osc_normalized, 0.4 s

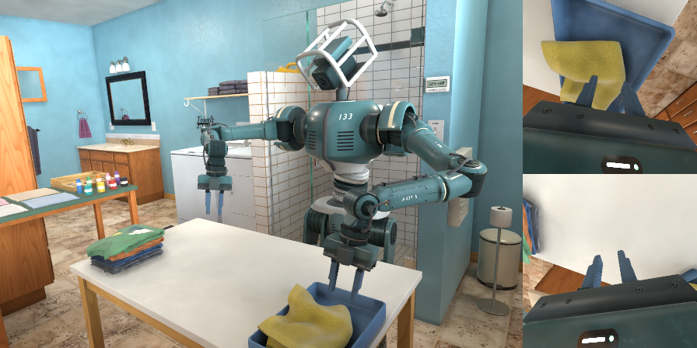R 447 -265 1028, 18 1 -98, -64 76 -11, 28. L 542 253 943, 16 -13 -98, -6 99 -14, 44. Base. Camera 1231 593 1382, -76 -62 -20, -62 78 -5

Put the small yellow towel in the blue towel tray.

[0.000, 0.000, 0.000, 0.000, 0.000, 0.000, 0.48, -0.020, 0.023, -0.056, -0.112, 0.040, 0.421, 0.14, 0.000, 0.000, 0.000]
